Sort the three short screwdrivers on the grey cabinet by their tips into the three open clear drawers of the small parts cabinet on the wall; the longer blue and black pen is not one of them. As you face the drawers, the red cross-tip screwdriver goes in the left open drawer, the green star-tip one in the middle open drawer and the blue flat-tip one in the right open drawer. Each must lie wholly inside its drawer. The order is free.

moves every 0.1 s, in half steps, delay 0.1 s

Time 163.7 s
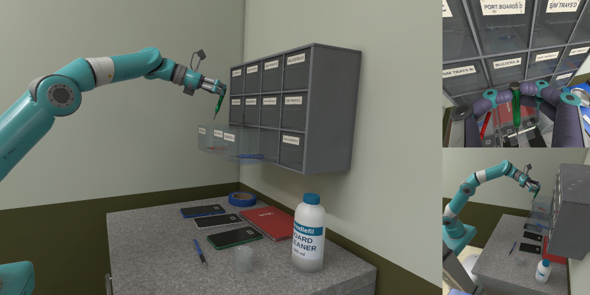C508 R504488448594530514516495401006t500489608i510510609m490510609e409496396

R529496504510504486500
R510498502503502493500
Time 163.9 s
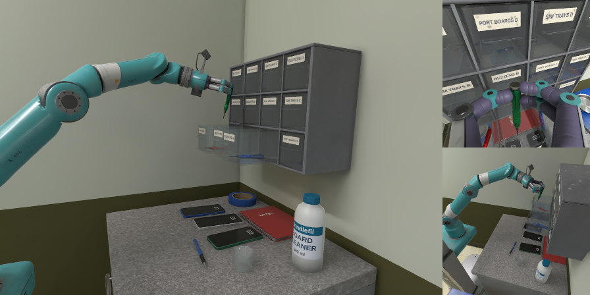C508 R509487449597522513513500401006t500489608i510510609m490510609e412499398

hold
hold
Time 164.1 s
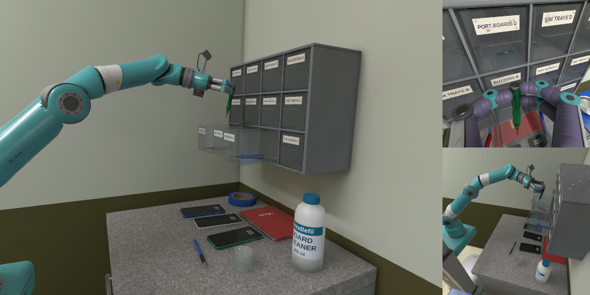C508 R509486449597521512513500401006t500489608i510510609m490510609e412500398

R507524503497500507500
R511546504492500513500
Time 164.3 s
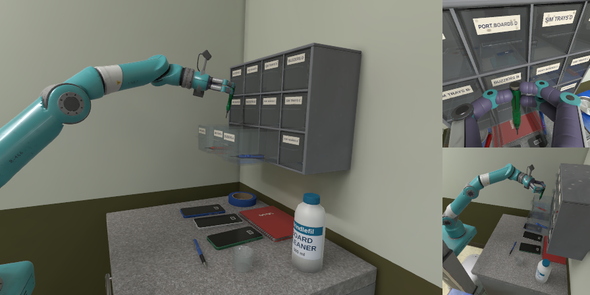C508 R509488450597523512513499401006t500489608i510510609m490510609e413500398

R515566506491500518500
R513576506493500517500
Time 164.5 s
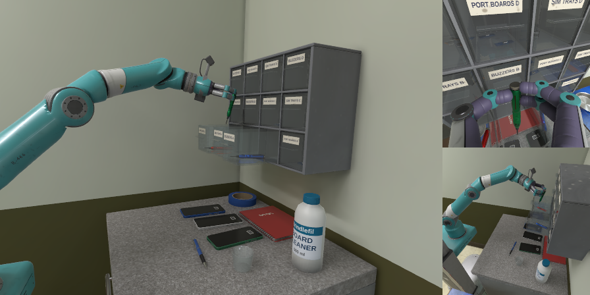C508 R511493450595527512513497401006t500489608i510510609m490510609e414501399

R507572503496500511500
R500566500
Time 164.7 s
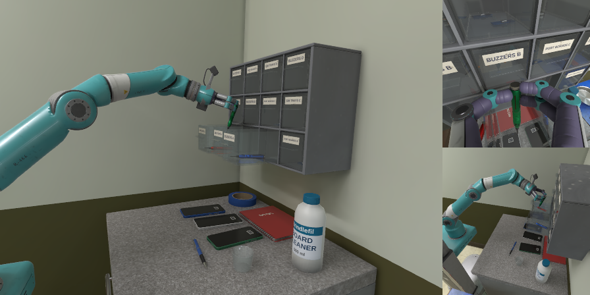C508 R512501451594533511513496401006t500489608i510510609m490510609e415503400

R498552500
R498540500
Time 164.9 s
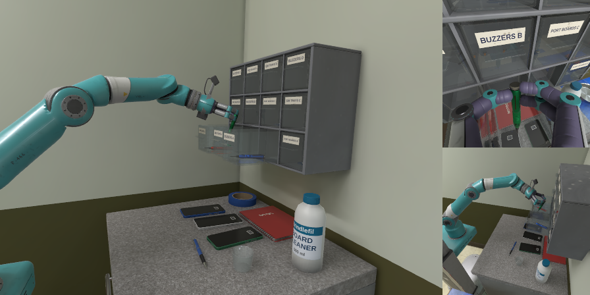C508 R512509451594534511513495401006t500489608i510510609m490510609e414500398

R500526500
R500516500
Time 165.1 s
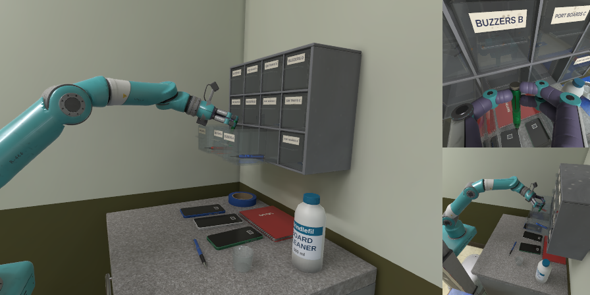C508 R512512451594534511513495401006t500489608i510510609m490510609e413500398

hold
hold
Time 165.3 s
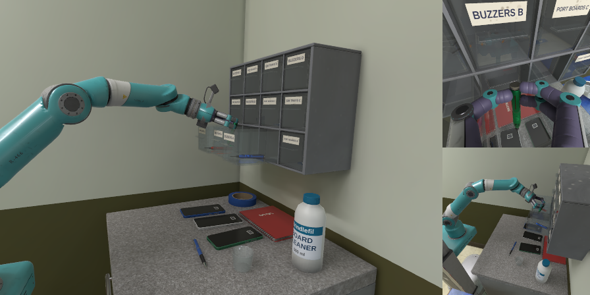C508 R512513451594534511513495401006t500489608i510510609m490510609e413500398

hold
R500500500t500506496i500494496m500494497
R500502500t500502499i500498499m500498499
Rt500499500i500501500m500501500
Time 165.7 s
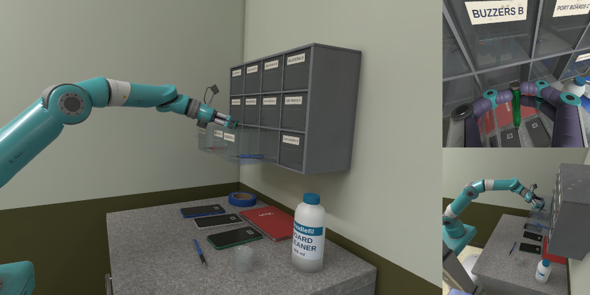C508 R512513451593534511513495401006t500489608i510510609m490510609e413500398

R498496498t500498500i500502500m500502500
R491480497t500496500i500504500m500504500
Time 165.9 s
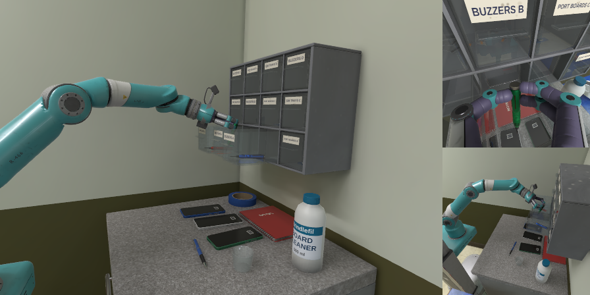C508 R512513451593534511513495401008t500488608i510510609m490510609e413500397

R485460492t500495500i500505500m500505500
R472448486t500495500i500506500m500506500
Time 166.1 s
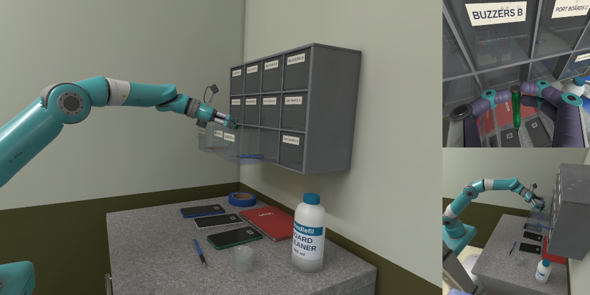C508 R511512450593534511513495401010t500487608i510511609m490511609e413499397

R463446481
R472464486t500498500i500503500
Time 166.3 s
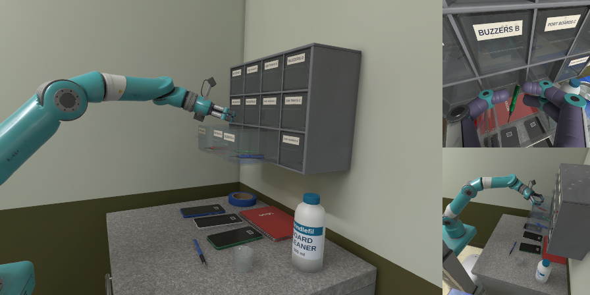C508 R509506449594534511513495401017t500484608i510515609m490515609e411497396

hold
hold
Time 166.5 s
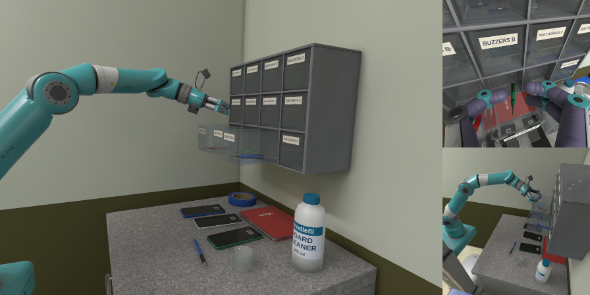C508 R505502447594534511513495401021t500482608i510517609m490517609e408494394

hold
R467480485t500496500i500503500m500503500
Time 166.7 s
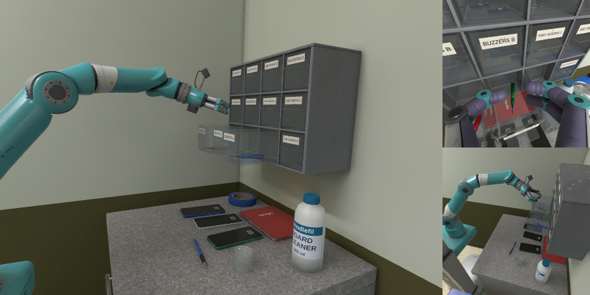C508 R505502447593534511513495401021t500482608i510517609m490517609e408494394

R437462471t500488500i500512500m500512500
R417456462t500484505i500520508m500520508
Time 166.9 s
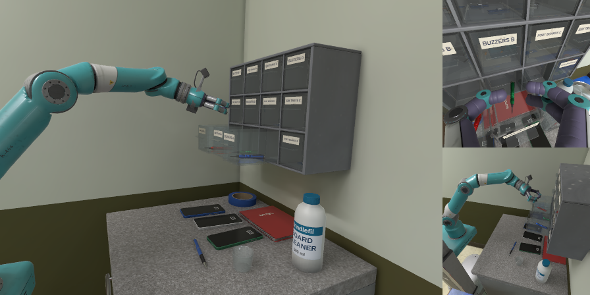C508 R503501446593534511513495401022t500481608i510518609m490518609e406492392

R419462462t500481512i500522513m500522513
R435474470t500477513i500526512m500526512
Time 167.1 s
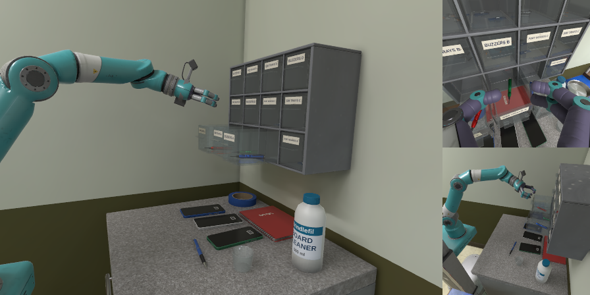C508 R494496442594533511513495401040t500472609i510527611m490527611e399487387

R452484475t500472509i500528506m500528506
R474494488t500480504i500520502m500520502
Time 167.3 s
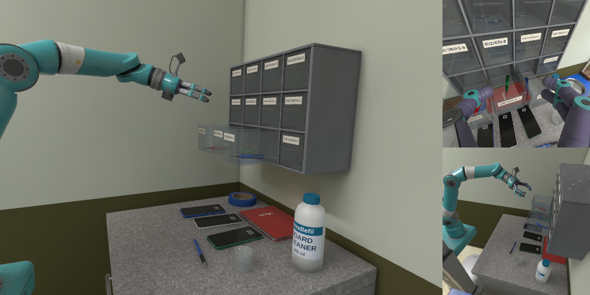C508 R486492438594533511513495401078t500455621i510547623m490547622e392482380

hold
Rt500494499
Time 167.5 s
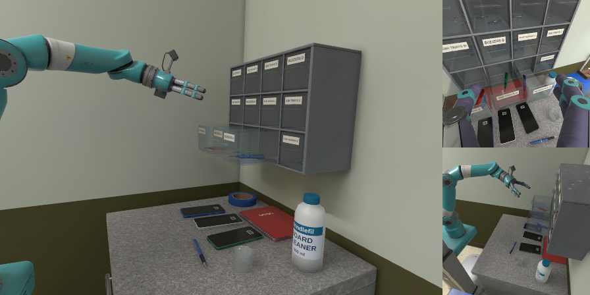C508 R484492437594534511513495401103t500442623i510560623m490560623e391482379

hold
hold
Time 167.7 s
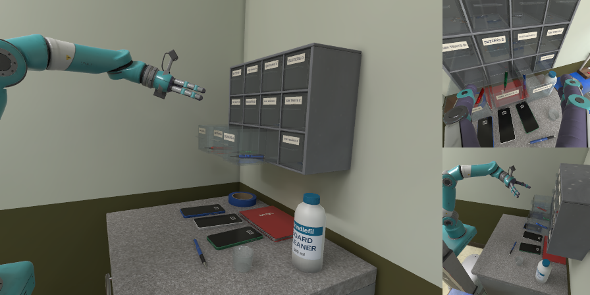C508 R484492437593534511513495401106t500438622i510563623m490563623e391482379

R500500500t500499500
hold
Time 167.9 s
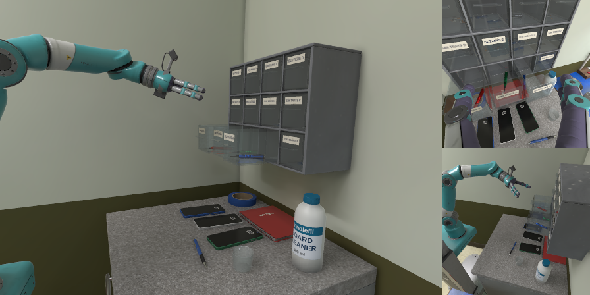C508 R484492437593534511513495401106t500437622i510563623m490563623e391482379

hold
hold
